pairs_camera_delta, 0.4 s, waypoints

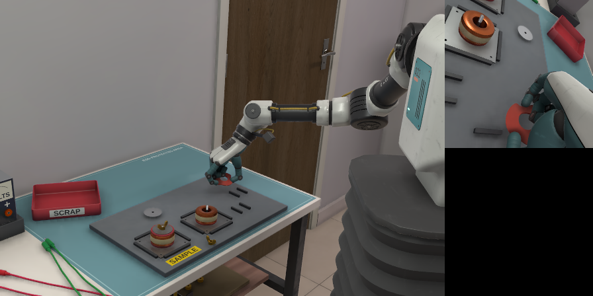R 4 107 1538, -5 93 37, -90 12 -42, 23, tips 17 20 107, 17 73 107, 6 44 72, -10 41 64, -21 40 58. Base. Camera 719, 5 -93 -38

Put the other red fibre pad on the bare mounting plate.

position x=-28 y=+24 z=-123 rotation rx=+0.1 ry=-0.5 rz=-0.1 grip=-1 thumb thumb_x=+0 thumb_y=+1 thumb_z=+0 index index_x=+0 index_y=-1 index_z=+0 middle middle_x=+0 middle_y=+0 middle_z=+0 ring ring_x=+0 ring_y=+0 ring_z=-1 little little_x=+0 little_y=+0 little_z=+0 | base forward=+0 left=+0 turn_left=+0.0
